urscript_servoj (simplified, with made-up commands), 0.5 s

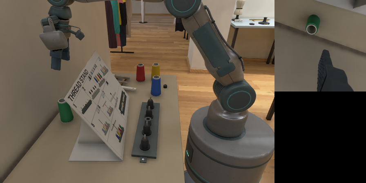R joints -5 29 64 4 71 0, 701 76 279, 25 8 -96, -9 99 6, 72. Torso joints 22. Base. Camera 303 688 558, 13 -85 -51, -99 -14 -2
servoj([-0.0896, 0.5050, 1.1247, 0.0644, 1.2465, -0.0066])
rq_move(50)
set_torso([0.022])
set_base([0.000, 0.000, 0.0000])

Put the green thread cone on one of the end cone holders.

servoj([-0.0857, 0.7608, 0.9049, 0.0620, 1.4227, -0.0186])
set_base([0.000, 0.000, 0.0001])
